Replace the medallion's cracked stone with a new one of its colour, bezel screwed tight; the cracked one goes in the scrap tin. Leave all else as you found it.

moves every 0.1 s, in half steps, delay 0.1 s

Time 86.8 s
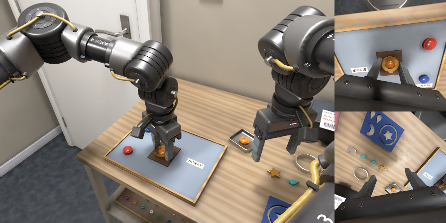C538 R555610346500600500403500478080e552527285 L489631369500600500447500585045e431545380

L500500500500580500500
L500500500500580500500
L500500500500580500500
L500500500500580500500
L500500500500580500500e503478486
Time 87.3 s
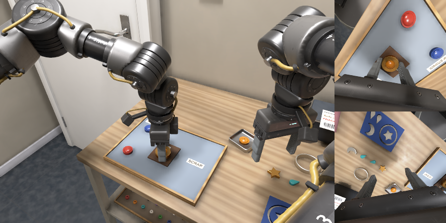C538 R555610346500600500403500478080e552527285 L489631369500600500519500598045e431540378

L500500500500582500500
L500500500500580500500
L500500500500580500500
L502500500500580500500e503480484
L502500500500578498500
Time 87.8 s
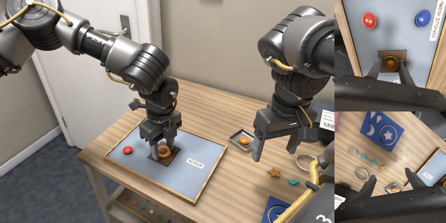C538 R555610346500600500403500478080e552527285 L489631369500600500582500557045e432534374

L500500500500580498500
L500500500500582500500
L500500500502580500500e503494492
L500500500502580500500
L500500500500580500500e500500502
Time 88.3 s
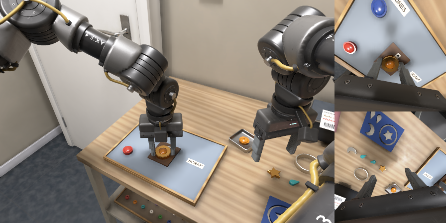C538 R555610346500600500403500478080e552527285 L489631369500600500599500485045e432531371

L500502500500580500500
L500502500500580500500e499504504
L500502500500580500500
L502502500498580500500e497504504
L502502500500578500500
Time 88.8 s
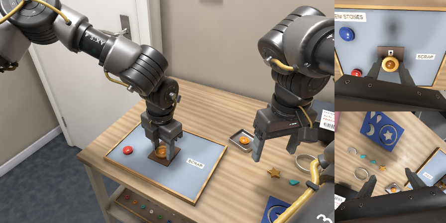C538 R555610346500600500403500478080e552527285 L489632369500600500561500421045e432532371

L500502500500558500500e499504504
L500502500500534500500
L500502500498514500500e496508509
hold
hold
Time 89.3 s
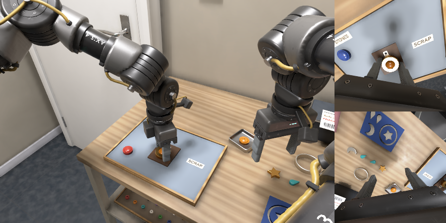C538 R555610346500600500403500478080e552527285 L489632369500600500535500406045e432532372

L500502500500522500500
L500502500500544500500
L500502500500552498500
L502502500500550498500e500504502
L500502500500530500500
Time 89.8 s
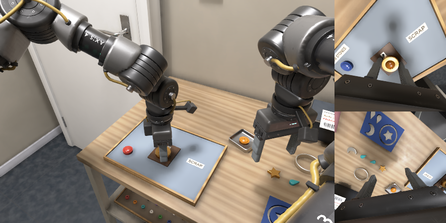C538 R555610345500600500403500478080e552527285 L489632369500600500501500400045e432531371

hold
hold
hold
L500502500500520500500
L500502500500542500500e502502500
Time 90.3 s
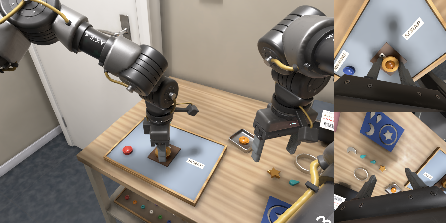C538 R555610346500600500403500478080e552527285 L489632369500600500494500400045e432532372

L500502500500550500500e501506504
L500502500500546500500
L500502500500530500500
hold
hold
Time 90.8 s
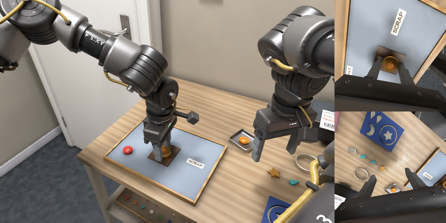C538 R555610346500600500403500478080e552527285 L489632369500600500459500409045e432531371

L502502500500520500500e500502502
L502502500500542500500e499508506
L500502500500550500500
L500500502500548500500
L500500502500530500500
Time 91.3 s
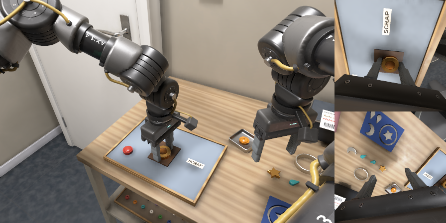C538 R555610346500600500403500478080e552527285 L489632369500600500431500428045e433532371

hold
hold
hold
hold
L500500502500520500500e499508508
L500500502500540500500
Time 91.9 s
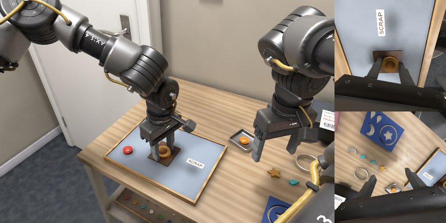C538 R555610345500600500403500478080e552527285 L489632369500600500424500435045e432532372

L500500500500546500500
L500500500500542500500
L500500498500528500500
hold
hold
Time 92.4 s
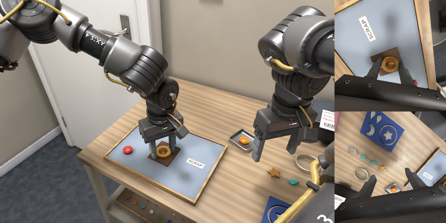C538 R555610346500600500403500478080e552527285 L489632369500600500409500460045e433531370

L500500500500516500500e497508508
L500500500500532500500
L500500500500538500500e499504504
L500500498500534500500
L500500498500520500500
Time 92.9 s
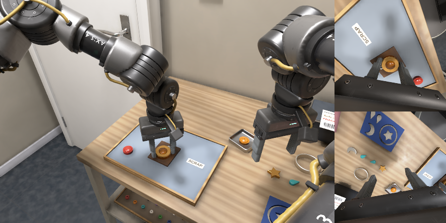C538 R555610346500600500403500478080e552527285 L489632369500600500401500483045e433532371

L500500500500508500500
hold
hold
L500500500500512500500
L500500500500524500500
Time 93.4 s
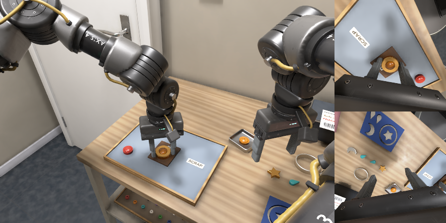C538 R555610346500600500403500478080e552527285 L489632369500600500401500487045e433531371

L500500500500528500500
L500500500500526500500
L500500500500516500500
hold
L500500502500502500500
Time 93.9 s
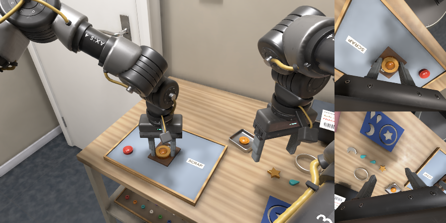C538 R555610346500600500403500478080e552527285 L489632369500600500400500507045e433530370

hold
hold
L500500500500500500490
L500500500500500500490
L500500500500500500490
hold
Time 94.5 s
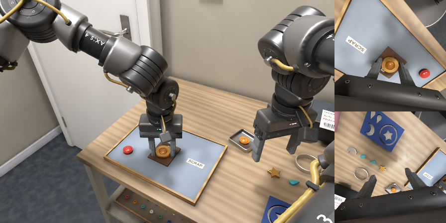C538 R555610346500600500403500478080e552527285 L489632369500600500400500507044e433530370

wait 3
L500500502500504500500
L500500502500508500500
L500500502500510500500
L500500502500510500500
hold
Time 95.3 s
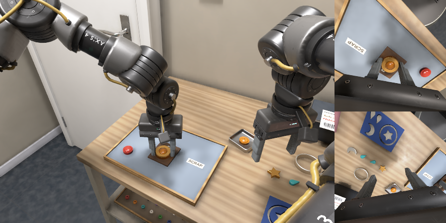C538 R555610345500600500403500478080e552527285 L489632369500600500401500513044e433530370

hold
L500502500502506498500
L500502500502510498500
L502500500500512500500
L502500502498510500500
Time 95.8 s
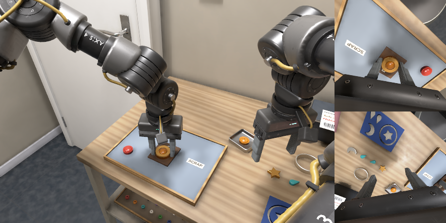C538 R555610346500600500403500478080e552527285 L489632369500600500402500518044e433530369

L502500502500508500500
L500500500
hold
hold
L500500500500506500500
L500500500500510500500
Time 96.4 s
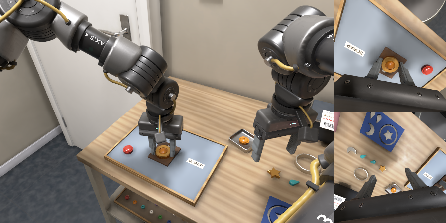C538 R555610346500600500403500478080e552527285 L489632369500600500402500521044e433529369

L500500500500514500500
L500500500500514500500
hold
hold
L500500500500508500500
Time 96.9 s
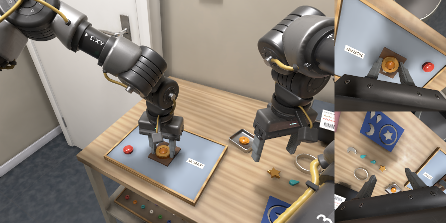C538 R555610346500600500403500478080e552527285 L489632369500600500404500529044e433529369

L500500500500512500500
L500500500500514500500
L500502500500514500500
hold
hold
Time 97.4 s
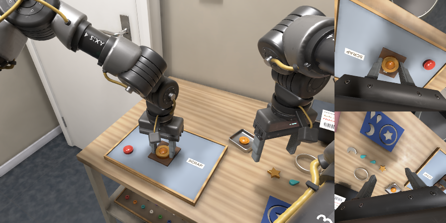C538 R555610346500600500403500478080e552527285 L489632369500600500407500536044e433529368

L500502500500510500500
L500502500500514500500
L500500498500516500500
L500500498500516500500
L500500498500512500500
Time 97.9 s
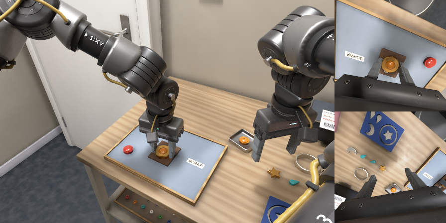C538 R555610346500600500403500478080e552527285 L489632369500600500410500543044e433528368

hold
L500500500
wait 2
L500500500500506500500
L500500500500510500500
L500500500500514500500
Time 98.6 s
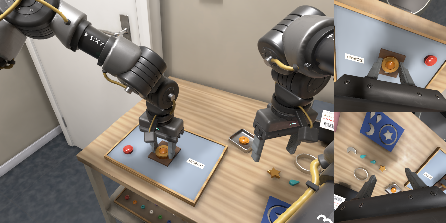C538 R555610346500600500403500478080e552527285 L489632369500600500412500547044e433528367

L500500500500512500500
L500500500500508500500
L500500500500506500500
hold
hold
L500500498500508500500
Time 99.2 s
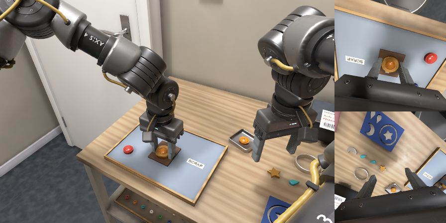C538 R555610346500600500403500478080e552527285 L489632369500600500415500552044e434528367

L500500498500512500500
L500500498500514500500
L500500500500512500500
hold
hold
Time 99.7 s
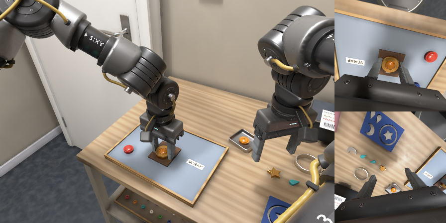C538 R555610346500600500403500478080e552527285 L489632369500600500418500557044e434527367

L500500500500504500518
hold
hold
hold
hold
hold
